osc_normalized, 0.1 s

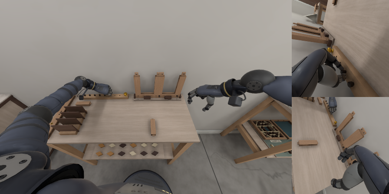R 480 -171 232, 0 0 -100, 54 84 0, 56, tips 15 11 125, 23 82 126, 6 82 125, -10 40 66, -22 39 59. L 618 428 41, 50 -1 -87, 4 100 1, 1, tips 15 -34 124, 16 -58 125, 6 -43 71, -10 -40 63, -21 -39 57. Base. Head 12 47. Camera 128 17 617, 67 14 -73, 21 -98 0

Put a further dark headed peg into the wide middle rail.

[0.000, 0.000, 0.000, 0.000, 0.000, 0.000, -0.17, 0.000, 0.000, 0.000, 0.000, 0.000, 0.000, 0.000, 0.000, 0.000, 0.000, 0.000, 0.000, 0.000, 0.000, 0.000, 0.001, 0.001, 0.052, 0.000, 0.000, 0.000, 1.00, 0.000, 0.000, 0.000, 0.000, 0.000, 0.000, 0.000, 0.000, -0.006, 0.001, 0.001, -0.006, 0.000, 0.000, 0.000, 0.000, 0.000, 0.000, 0.000, 0.000]
